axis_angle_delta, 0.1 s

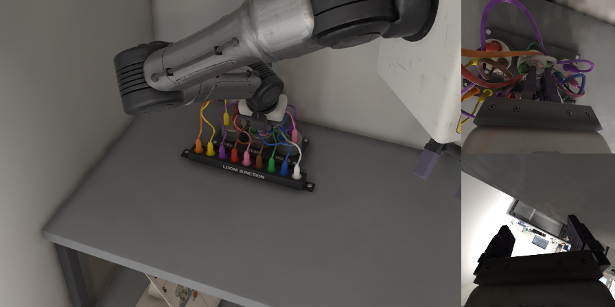R 128 -66 983, -36 61 -71, -31 -79 -53, 94. L 468 167 919, 33 -21 -92, -56 -83 -1, 11. Base. Camera -582 568 1827, 71 -22 -66, -29 -96 0

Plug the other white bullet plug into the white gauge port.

right position: -0.2 -0.1 0.0; rotation: -0.38 0.93 0.00 0.1
left position: -1.2 0.4 -1.7; rotation: 0.09 1.00 0.01 2.1; gripper: 0.0
base: 0.0 0.0 0.0
